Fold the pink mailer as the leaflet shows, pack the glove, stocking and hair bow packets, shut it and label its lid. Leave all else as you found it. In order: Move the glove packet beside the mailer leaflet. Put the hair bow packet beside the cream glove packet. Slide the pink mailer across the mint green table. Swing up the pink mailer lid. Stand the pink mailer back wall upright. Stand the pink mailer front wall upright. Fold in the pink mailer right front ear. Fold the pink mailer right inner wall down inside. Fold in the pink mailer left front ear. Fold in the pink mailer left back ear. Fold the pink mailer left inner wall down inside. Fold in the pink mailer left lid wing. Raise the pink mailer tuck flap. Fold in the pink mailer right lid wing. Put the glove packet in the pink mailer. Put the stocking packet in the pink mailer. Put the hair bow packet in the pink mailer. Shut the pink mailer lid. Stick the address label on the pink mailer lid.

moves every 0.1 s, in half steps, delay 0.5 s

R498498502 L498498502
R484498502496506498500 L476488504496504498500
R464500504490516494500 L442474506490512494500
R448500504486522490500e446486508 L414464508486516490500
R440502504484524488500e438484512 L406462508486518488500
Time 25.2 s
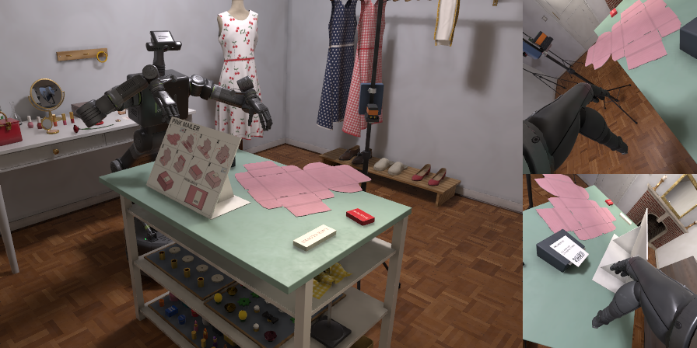C522 R405626712500600500568500427096t515488623i521606624m504606625r487607622l472604602e323614704 L499650780500600500432500573096t515512623i521394624m504394625r487393622l472396602e490641866

R450502494484524490500e448490510 L410462504486518488500
R466502478484524490500e468502508 L420462496484518490500
R480502462486524490500 L434462480484518490500
R486504454486524490500 L448464462486520490500
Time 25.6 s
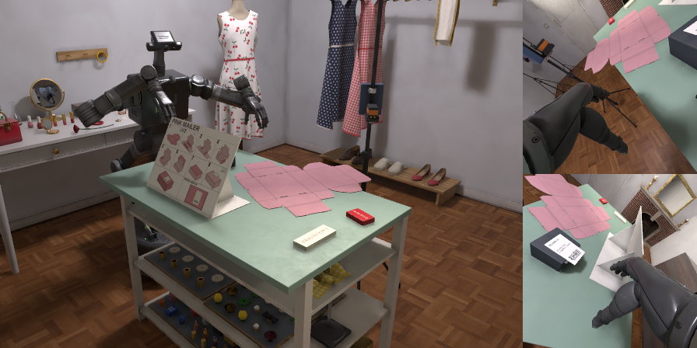C522 R401626712502600496563495423096t515488623i521606624m504606625r487607622l472604602e320614704 L492647781503600496436505576096t515512623i521394624m504394625r487393622l472396602e489641867

R490502464488518494500 L464472462490514492500
R494500482 L482484480
L496494498498502500500
hold
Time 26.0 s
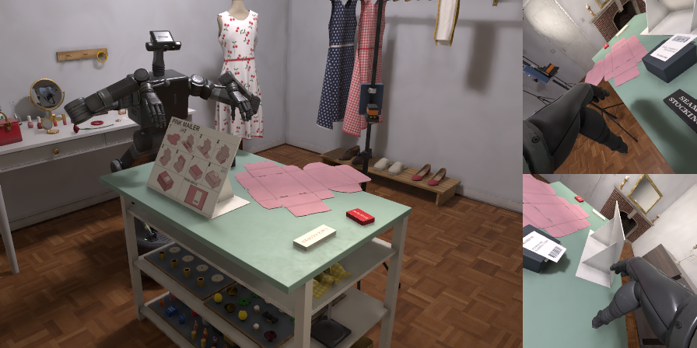C522 R392627709509598483548481414096t515488623i521606624m504606625r487607622l472604602e310612707 L475639780510598484446519582096t515512623i521394624m504394625r487393622l472396602e489641865

hold
hold
R500498502
L498498502
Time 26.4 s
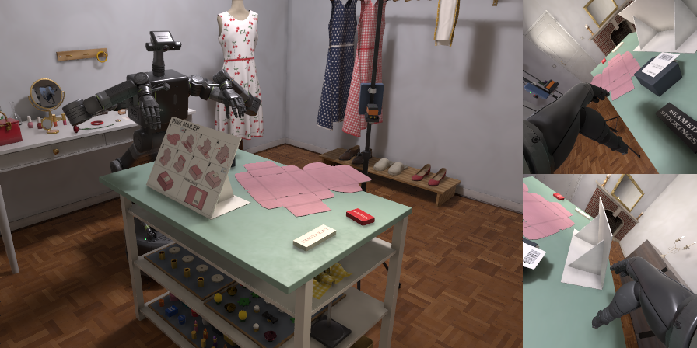C522 R390627702510597476538474411096t515488623i521606624m504606625r487607622l472604602e307613707 L469635774513597478454526585096t515512623i521394624m504394625r487393622l472396602e490641857

R500496504
hold
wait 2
R500494502 L500494502
R498482504498500498500e502492502 L498480504e494492498
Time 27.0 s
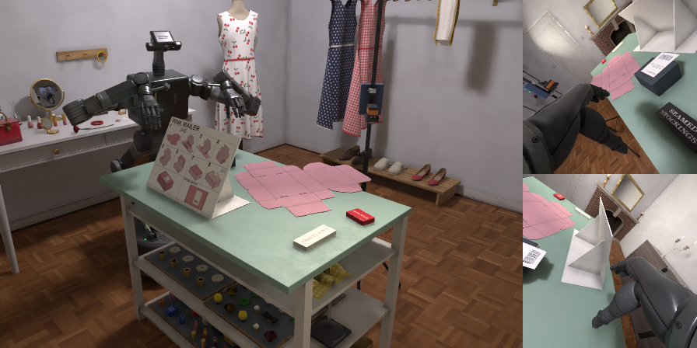C522 R391627703510597476539474411096t515488623i521606624m504606625r487607622l472604602e307613707 L469635774512597477454526585096t515512623i521394624m504394625r487393622l472396602e490641858

R496464504e500480506 L498464504e486480498
R496452504e498468510 L498454504498500498500e482470500
R498456502e500466508 L498458502e480472502
R502474500e502476506 L500472500500500500500e482484498
R504490498502500502500e502492502 L502490498502500502500e488500496
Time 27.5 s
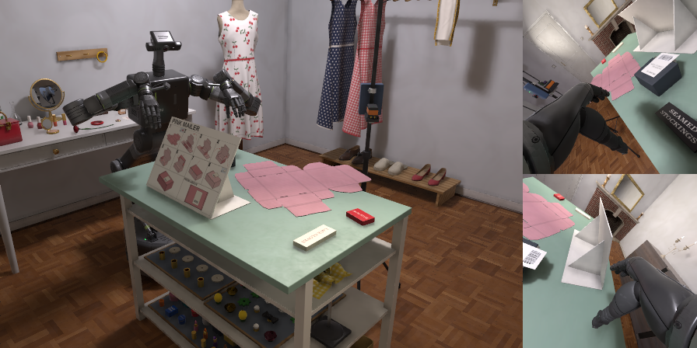C522 R391627703510597476539474411096t515488623i521606624m504606625r487607622l472604602e307613707 L469634774512597477454526585096t515512623i521394624m504394625r487393622l472396602e490641857

L502502500e494506496
R500500500
hold
hold
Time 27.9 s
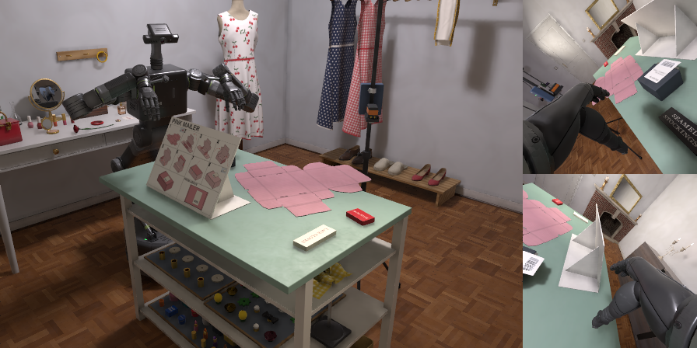C522 R390618703511596476538473412096t515488623i521606624m504606625r487607622l472604602e307608709 L469625775513596476455527585096t515512623i521394624m504394625r487393622l472396602e487636857

hold
B500496498
B500484492
B499469484
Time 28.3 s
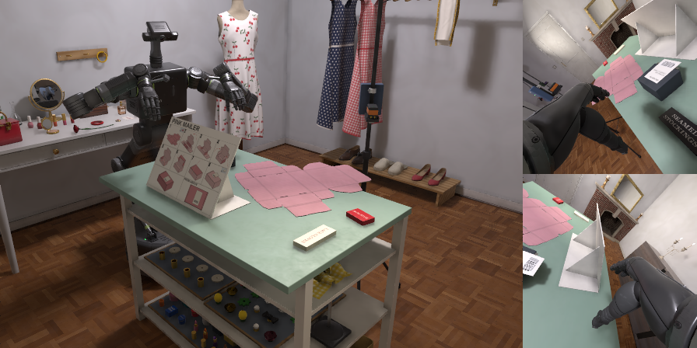C522 R391618703510597477539475411096t515488623i521606624m504606625r487607622l472604602e308607709 L469626774512597477454526585096t515512623i521394624m504394625r487393622l472396602e485636857

B499457477
B499451474
R496498500500500498500 B499449473
B498454476
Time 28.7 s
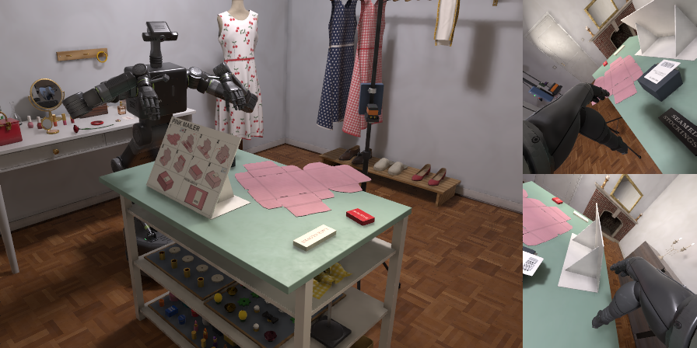C522 R390618702510597476538474411096t515488623i521606624m504606625r487607622l472604602e307606709 L468626774512597477455526585096t515512623i521394624m504394625r487393622l472396602e485636856

B499465481
B499478488
hold
B500498502
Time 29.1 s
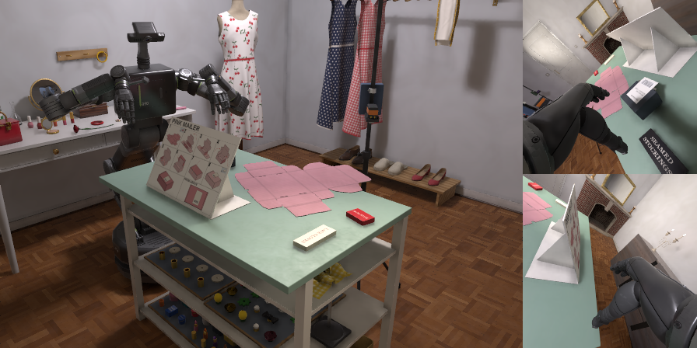C522 R365618687508597476532475409096t515488623i521606624m504606625r487607622l472604602e286607702 L448625753511597477461526588096t515512623i521394624m504394625r487393622l472396602e473636836

B500494506
B499488510
B498482513
R488500496 B498477516
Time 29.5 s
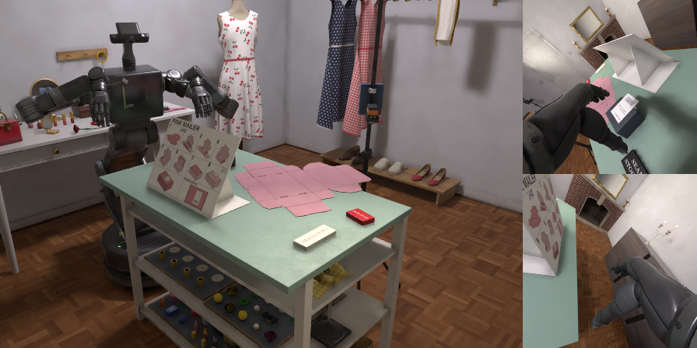C522 R347618678508597475527474407096t515488623i521606624m504606625r487607622l472604602e267606695 L433625740510597476466526590096t515512623i521394624m504394625r487393622l472396602e461636821

B497472519
B497468523
B497464526
B497461528
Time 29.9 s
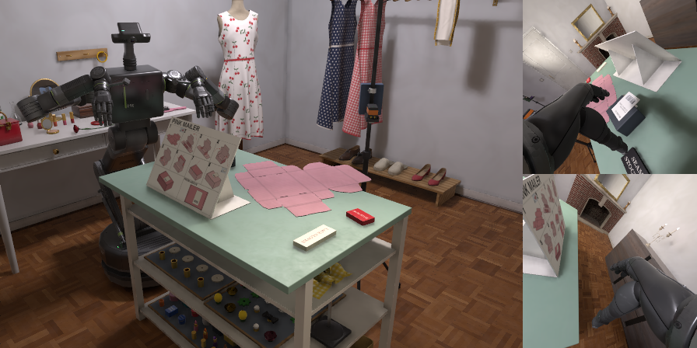C522 R349618678508597475529474408096t515488623i521606624m504606625r487607622l472604602e266606693 L434626741509597476463526589096t515512623i521394624m504394625r487393622l472396602e458636821

B496456532
B496453535
B496450537
B496447538
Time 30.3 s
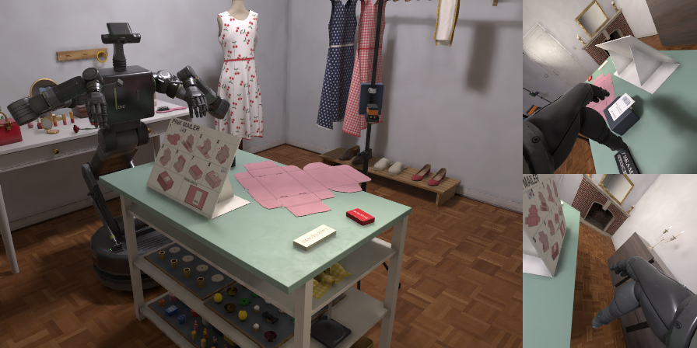C522 R346618672509597476535474410096t515488623i521606624m504606625r487607622l472604602e263607683 L427625740511597477458526587096t515512623i521394624m504394625r487393622l472396602e447636822

B496443541
B496440543
B496438545
B495437546
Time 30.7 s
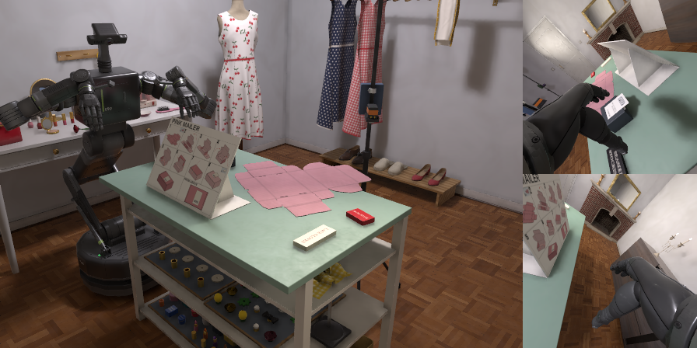C522 R343618663512597477544474414096t515488623i521606624m504606625r487607622l472604602e260606666 L417625739514597478449526582096t515512623i521394624m504394625r487393622l472396602e430636822

B495435547
B496433548
B496432550
B495431550
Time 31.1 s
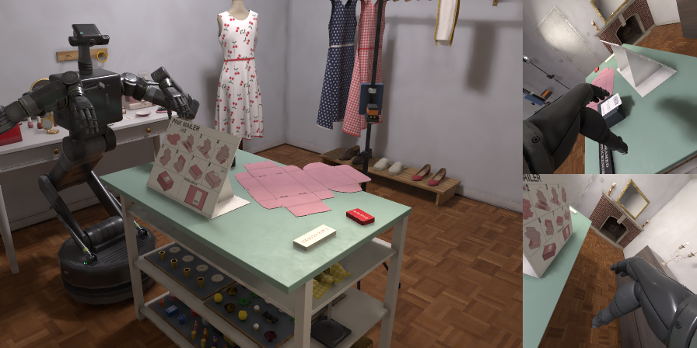C522 R341618651515597479554474420096t515488623i521606624m504606625r487607622l472604602e258606644 L404625736516597480439526575096t515512623i521394624m504394625r487393622l472396602e407636820

B495431550
B496431550
B496432550
B495433549
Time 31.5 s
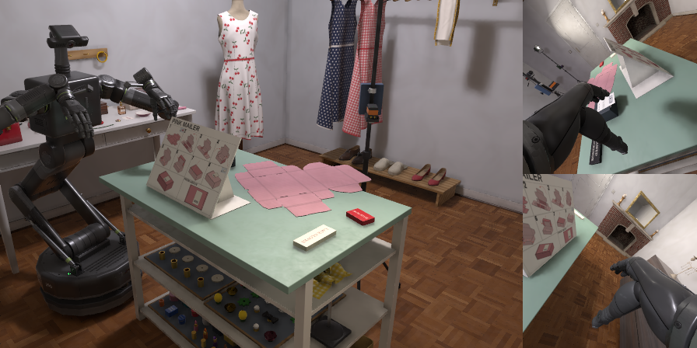C522 R340618637518597481565474429096t515488623i521606624m504606625r487607622l472604602e259606619 L390625731519597482429526565096t515512623i521394624m504394625r487393622l472396602e382636814

B495433549
B496435547
B496435547
B496439544
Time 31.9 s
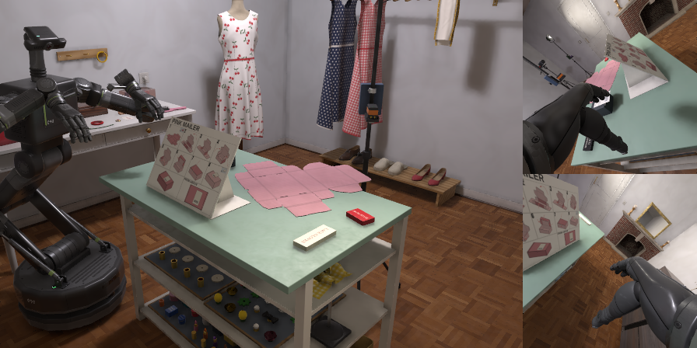C522 R341618622521597484576474440096t515488623i521606624m504606625r487607622l472604602e264606592 L376625723522597486420526554096t515512623i521394624m504394625r487393622l472396602e355636804

B496441543
B496443541
B496446539
B496449537
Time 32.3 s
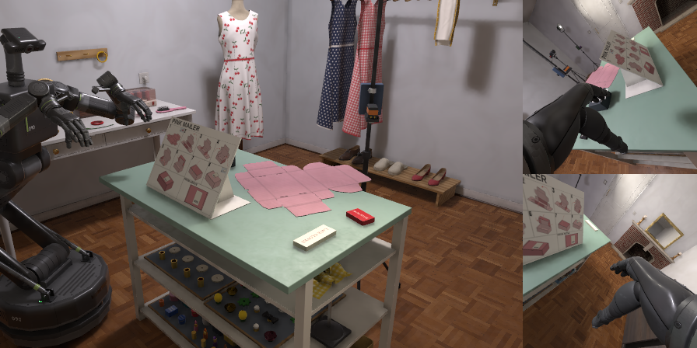C522 R345618609523597487584474452096t515488623i521606624m504606625r487607622l472604602e274606567 L365625713524597489413526541096t515512623i521394624m504394625r487393622l472396602e332636791

B496453535
B496456532
B496459530
B497464526
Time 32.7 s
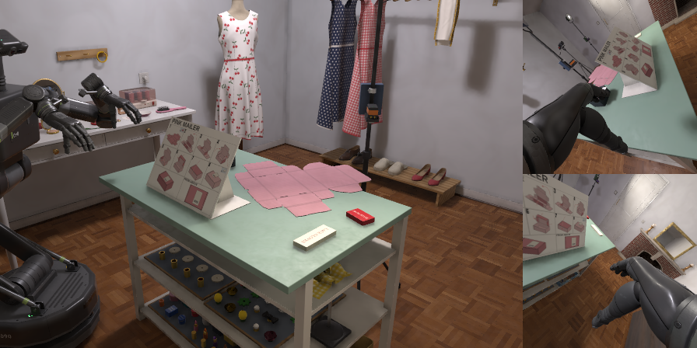C522 R350618597524597490589474463096t515488623i521606624m504606625r487607622l472604602e285606546 L356625703525597492408526529096t515512623i521394624m504394625r487393622l472396602e313636776

B497468523
B497473520
B498478517
B499481513
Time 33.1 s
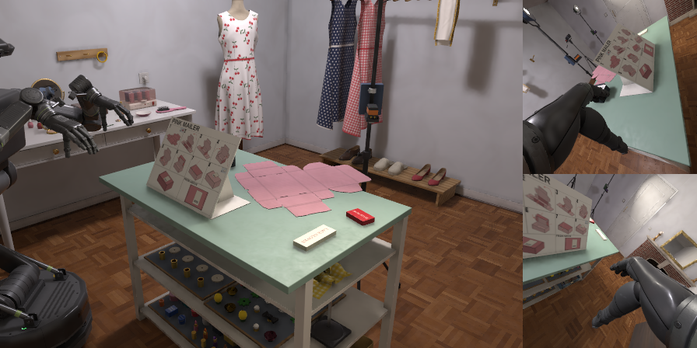C522 R355618589525597493593474473096t515488623i521606624m504606625r487607622l472604602e296606531 L350625695525597495405526520096t515512623i521394624m504394625r487393622l472396602e298636762

B499486510
B499491506
hold
B500498501
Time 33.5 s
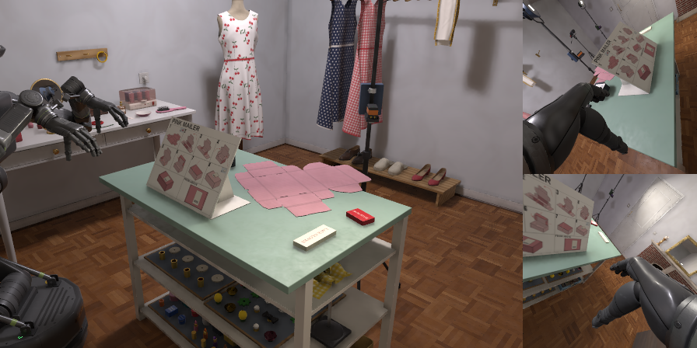C522 R359618584525597495594474479096t515488623i521606624m504606625r487607622l472604602e304606521 L347625689526597497404526513096t515512623i521394624m504394625r487393622l472396602e290636752

B502495502
B504490503
B506485503
B508481504
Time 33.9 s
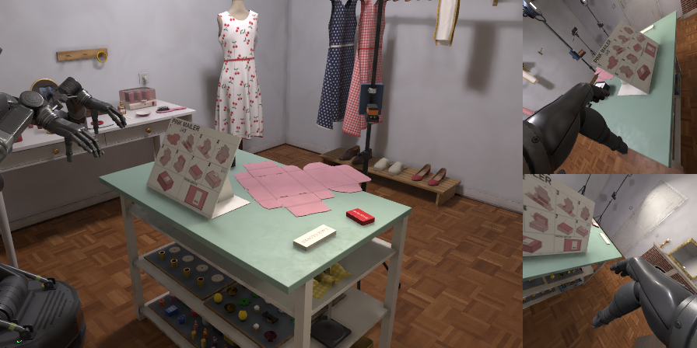C522 R360618581525597495595474481096t515488623i521606624m504606625r487607622l472604602e308606517 L346625686526597497404526511096t515512623i521394624m504394625r487393622l472396602e287636747

B509477506
B511473507
B513468508
B515464509
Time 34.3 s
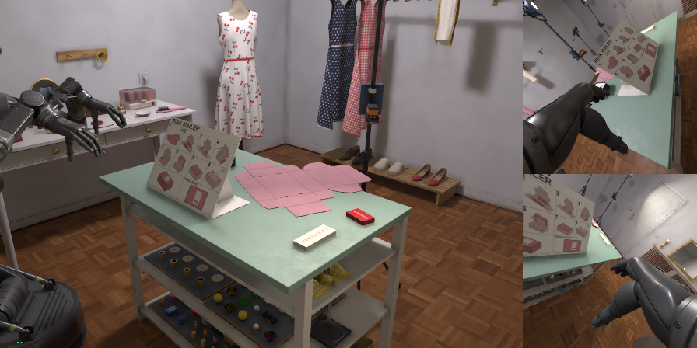C522 R362618581526597495595474482096t515488623i521606624m504606625r487607622l472604602e310606515 L346625685526597497404526510096t515512623i521394624m504394625r487393622l472396602e287636745

B516461510
B518458510
B519454511
B520451512
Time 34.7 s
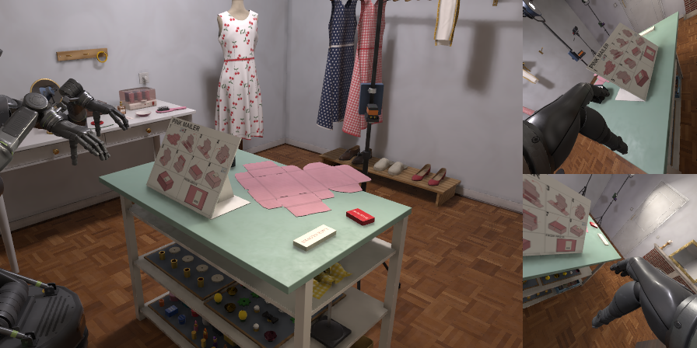C522 R369618572526597496595474484096t515488623i521606624m504606625r487607622l472604602e317606507 L351625677526597498404526508096t515512623i521394624m504394625r487393622l472396602e291636737

B521448513
B523445514
B524443514
B525441514
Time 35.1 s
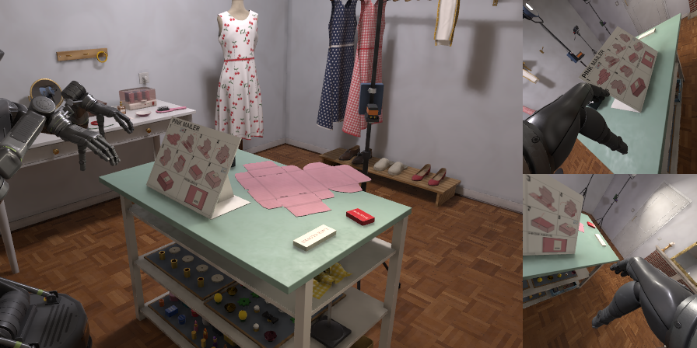C522 R381618560526597497596474487096t515488623i521606624m504606625r487607622l472604602e331606494 L360625664526597499404526505096t515512623i521394624m504394625r487393622l472396602e297636722

B526438515
B527436516
B527435516
B527434516
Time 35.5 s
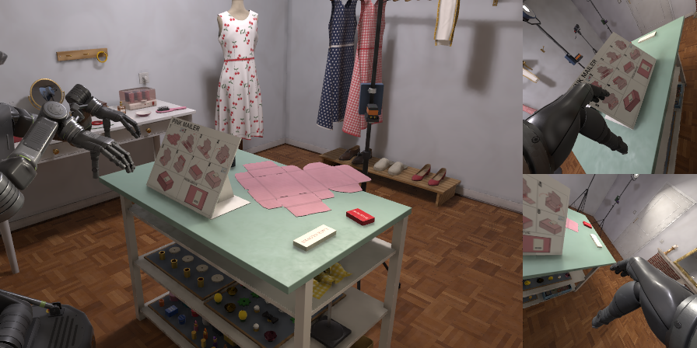C522 R397618544526597498596474491096t515488623i521606624m504606625r487607622l472604602e349606477 L372625647526597500403526501096t515512623i521394624m504394625r487393622l472396602e307636704

B528433517
B529433517
B529432517
B529431517
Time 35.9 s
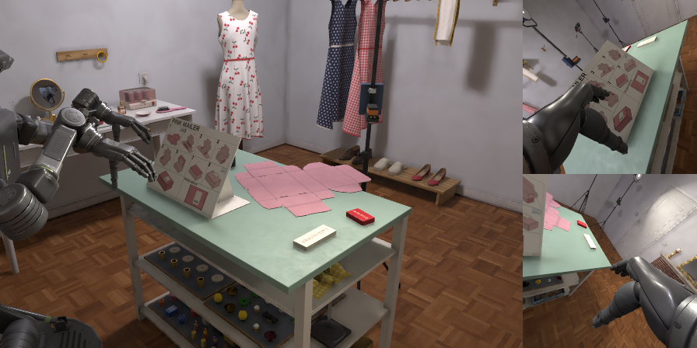C522 R417618526526597499596474495096t515488623i521606624m504606625r487607622l472604602e372606457 L387625628526597501403526497096t515512623i521394624m504394625r487393622l472396602e319636682

B529431517
B528433517
B527434516
B528434516
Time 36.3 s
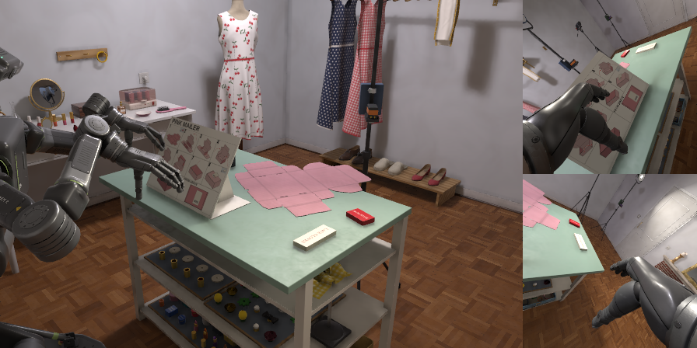C522 R439618509526597500597474500096t515488623i521606624m504606625r487607622l472604602e397606437 L404625609526597502404526492096t515512623i521394624m504394625r487393622l472396602e333636659

B528435516
B526437516
B525439515
B524442515
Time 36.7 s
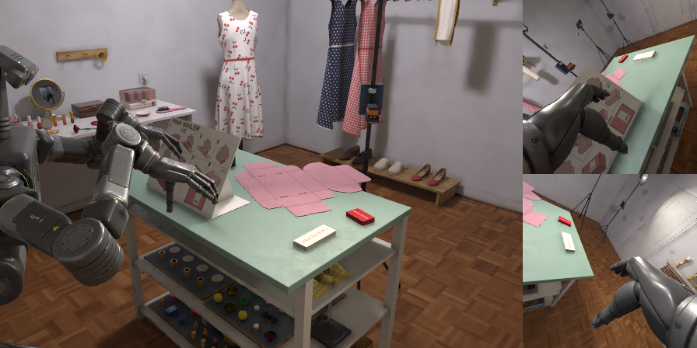C522 R463618491526597502596474505096t515488623i521606624m504606625r487607622l472604602e425606418 L423625590525597504404526487096t515512623i521394624m504394625r487393622l472396602e349636636

B524443514
B523446514
B521449512
B520453511
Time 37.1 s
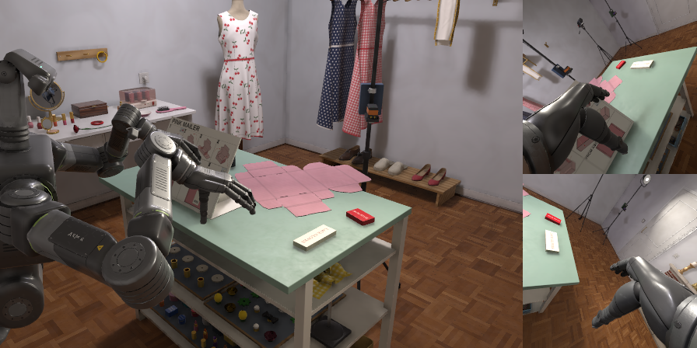C522 R486618477526597503596474510096t515488623i521606624m504606625r487607622l472604602e451606401 L441625573525597505405526482096t515512623i521394624m504394625r487393622l472396602e365636616

B518456511
B517459511
B515463509
B514467508
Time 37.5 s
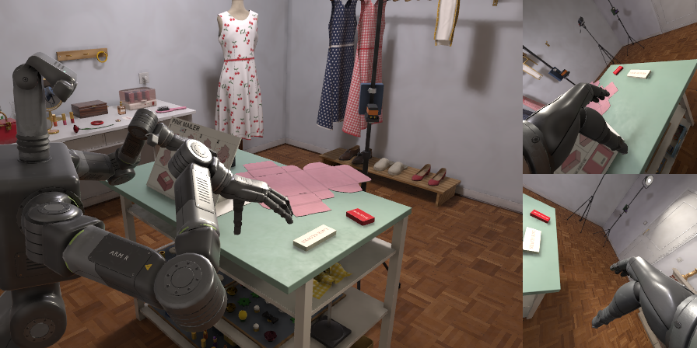C522 R506618465525597504596474514096t515488623i521606624m504606625r487607622l472604602e476606388 L457625559525597506406526478096t515512623i521394624m504394625r487393622l472396602e380636598

B512470507
B510474507
B509479505
B507484504
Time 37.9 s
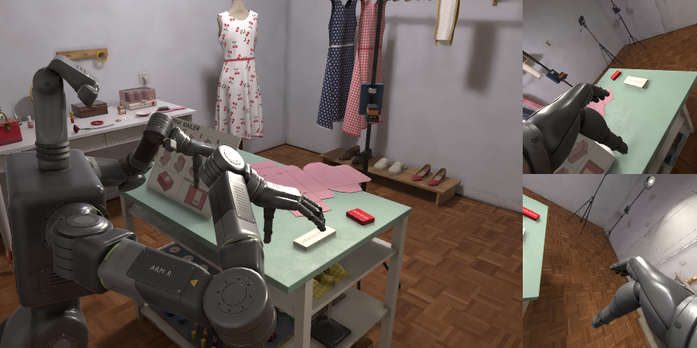C522 R522618456525597505595474517096t515488623i521606624m504606625r487607622l472604602e495606378 L470625549525597507407526475096t515512623i521394624m504394625r487393622l472396602e392636585

B505488503
B503492502
B502496501
B503495501
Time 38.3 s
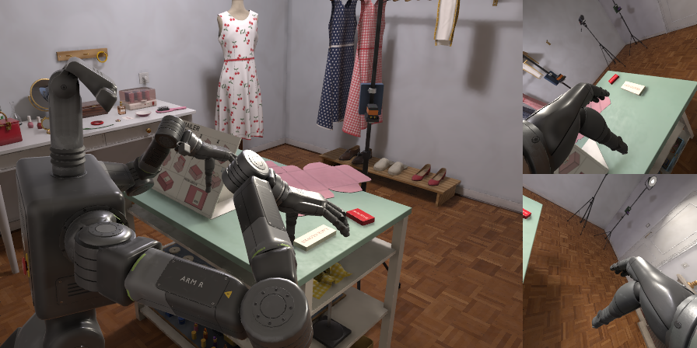C522 R533618451525597505595474519096t515488623i521606624m504606625r487607622l472604602e508606372 L479625542525597507407526473096t515512623i521394624m504394625r487393622l472396602e401636576

B508488502
B514478503
B521468504
B527461505
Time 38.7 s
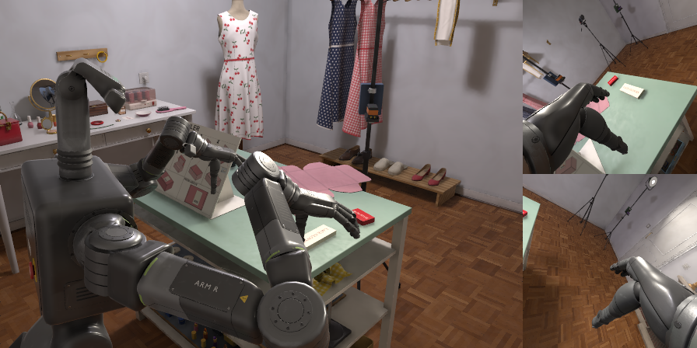C522 R537618449525597506595474520096t515488623i521606624m504606625r487607622l472604602e514606369 L482625540525597508407526472096t515512623i521394624m504394625r487393622l472396602e404636572

B531455505
B534450506
B535447507
B536446507
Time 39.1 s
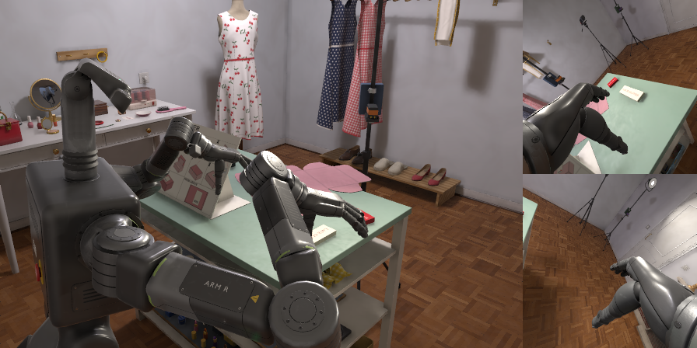C522 R543617447526596505594474521096t515488623i521606624m504606625r487607622l472604602e520606367 L488625538525596507408526472096t515512623i521394624m504394625r487393622l472396602e409636570

B535448506
B532452506
B529457506
B525464505
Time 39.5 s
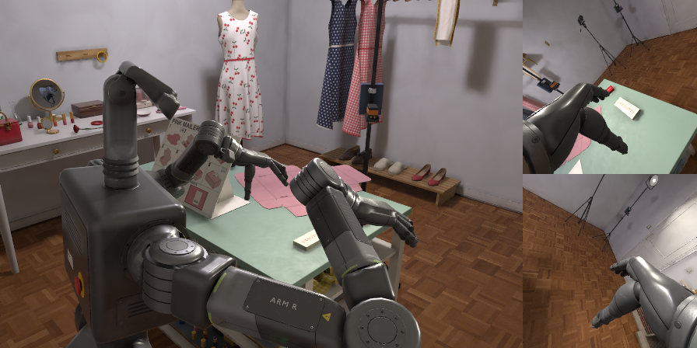C522 R567618439525597506594474522096t515488623i521606624m504606625r487607622l472604602e542607359 L510625529525597508408526470096t515512623i521394624m504394625r487393622l472396602e429636560

B520471504
B513481502
B506491501
hold
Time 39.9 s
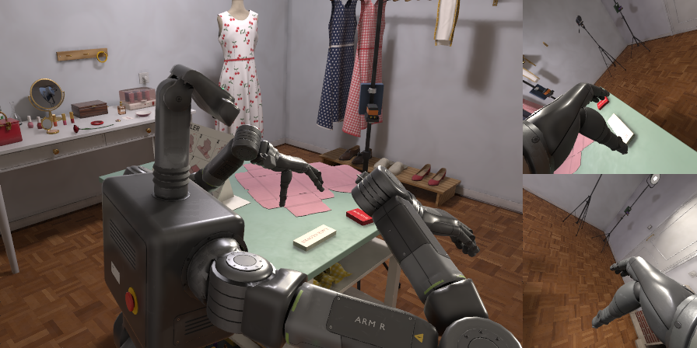C522 R592618431525597507594474524096t515488623i521606624m504606625r487607622l472604602e569606351 L533626519524597509409526468096t515512623i521394624m504394625r487393622l472396602e452636549

hold
hold
hold
hold
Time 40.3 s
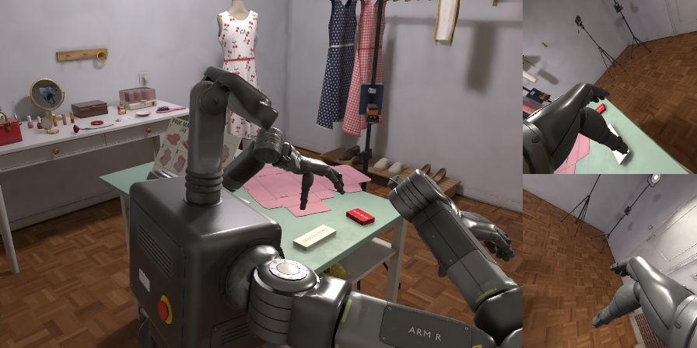C522 R605618427525597507593474525096t515488623i521606624m504606625r487607622l472604602e585606347 L545625515524597509409526467096t515512623i521394624m504394625r487393622l472396602e464636544

hold
hold
hold
hold
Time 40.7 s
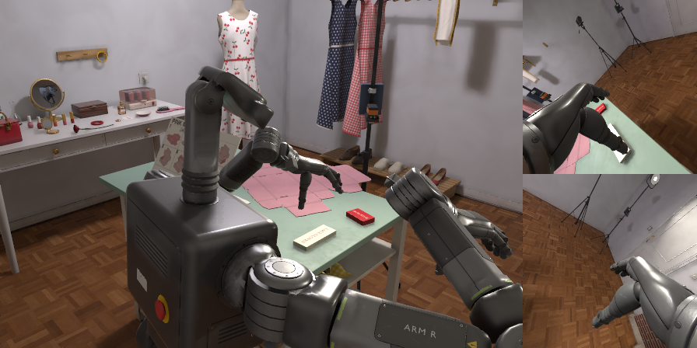C522 R603617428525597507593474525096t515488623i521606624m504606625r487607622l472604602e585606346 L544625516524597509409526467096t515512623i521394624m504394625r487393622l472396602e465636543

hold
hold
L500508516500514504500t500495501i500505501m500506500r500506500l500504502
L502518534502528506500t500489501i500511501m500511500r500511500l500508504
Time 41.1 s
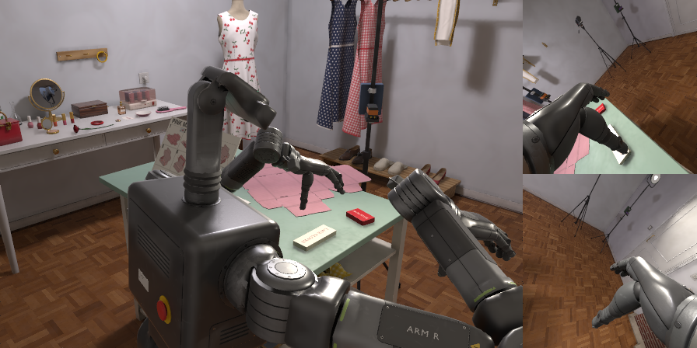C522 R604618428525597507593474525096t515488623i521606624m504606625r487607622l472604602e585607346 L544625515524597509409526467096t515512623i521394624m504394625r487393622l472396602e465636543

L502524544502536508500t500483504i500509503m500506501r500507500l500504502
L502524542502536508500t500498500i500501500m500501500r500501500l500497499
L502524542502536508500t500499500i500501500m500500499r500502500l500499500
L504524542502536508500t501478500i500512501m500508500r500503500l500504502
L504522542502536506500t502451494i499523500m500515500
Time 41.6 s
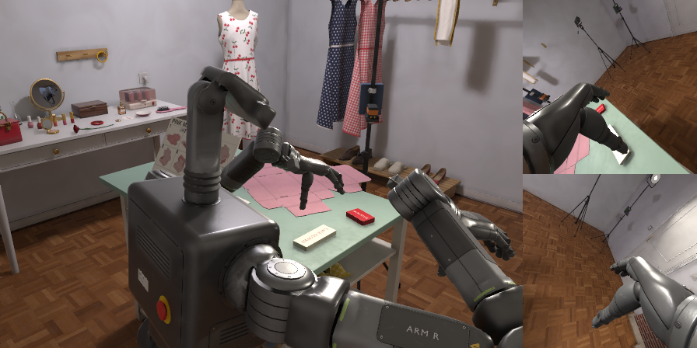C522 R604618427525597507593474525096t515488623i521606624m504606625r487607622l472604602e585606346 L545626516523597508408525470096t515511623i521396625m504395625r488395622l472397603e464636544

L504522542502536506500t500506498i500490497m500501500l501500500
L502522542502534508500i501483496l500501500
L502524542502534508500t499530500i501485497
L504522540502536508500t499510499i500499499m500499500r500501500l500502501
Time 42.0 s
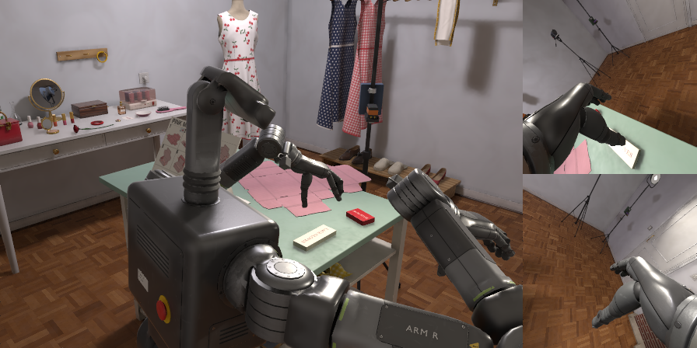C522 R604618428525597507593474525096t515488623i521606624m504606625r487607622l472604602e585606346 L545631525519598504402519495083t515501625i521406627m504402625r488402622l472399604e455636545

L504522538502536508500t500503500m500499500r500501500l500499500
L504522540504536508500r499500500
L504524542504536508500t500501500r500499500
L504524540502536508500l500501500
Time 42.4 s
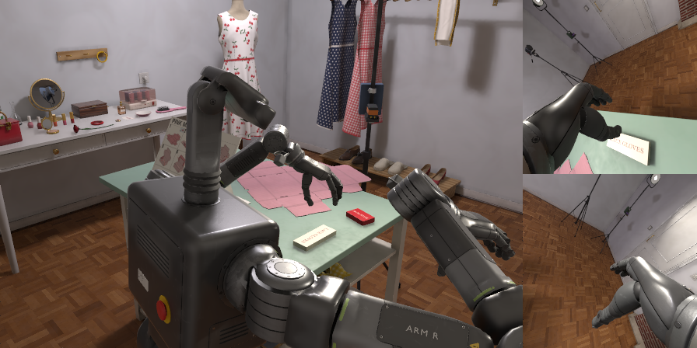C522 R604618428525597507593474525096t515488623i521606624m504606625r487607622l472604602e585606346 L546637534514599501403514520068t516490625i521407627m504407625r488404622l472403606e453636545

L502524540502536508500
L502522540504534508500
L504520538504532506500
L502512524502522504500
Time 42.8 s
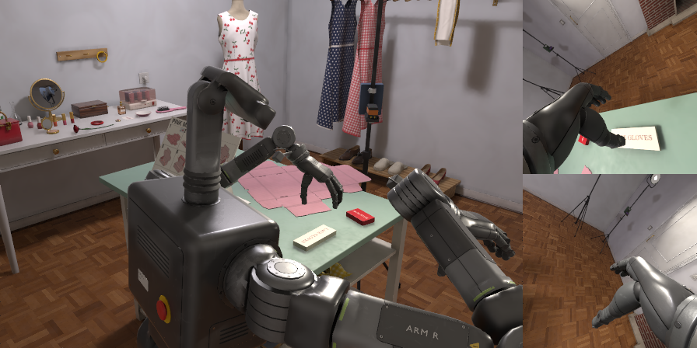C522 R604618428525597507593474525096t515488623i521606624m504606625r487607622l472604602e585606346 L547642542508600499410508544081t515501625i521405626m504405625r487405622l472403606e457634545

hold
hold
L498498498
hold
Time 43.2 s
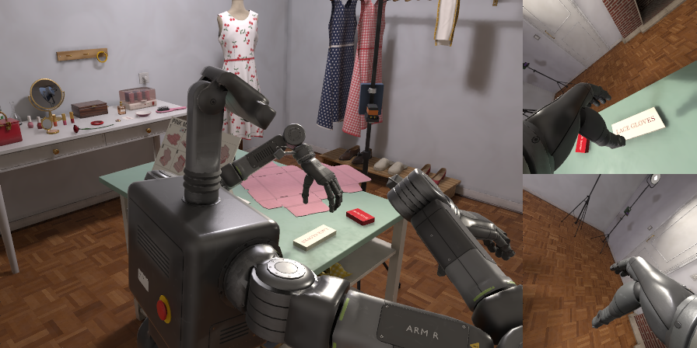C522 R604618428525597507593474525096t515488623i521606624m504606625r487607622l472604602e585606346 L548647551502600499424502565081t515501625i521405626m504405625r488404622l472404606e465631545

hold
hold
L492538490
L486578482
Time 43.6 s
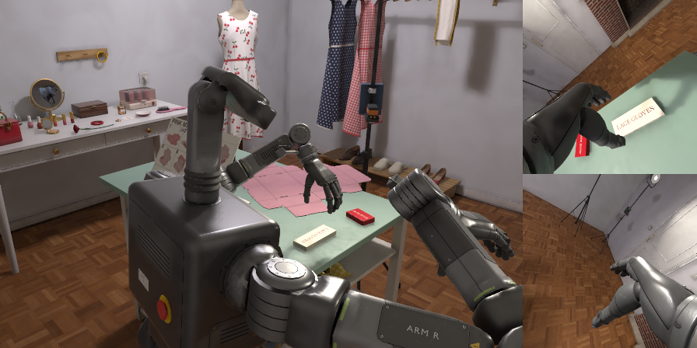C522 R604618428525597507593474525096t515488623i521606624m504606625r487607622l472604602e585606346 L548649554500600500431500572081t515501625i521405626m504405625r488404622l472404606e469629545

L484596480
L488584486
L492572492
L496562496
L498536498
